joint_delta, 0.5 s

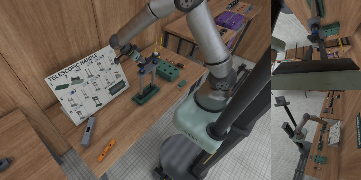R joints -25 30 0 105 -32 77 -34, 459 70 1049, -17 -65 -74, 97 -26 0, 22. Torso joints 584. Base. Camera -45 653 1633, 46 -49 -74, -72 -69 0

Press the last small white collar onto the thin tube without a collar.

R501504499505498492503478 B500500500
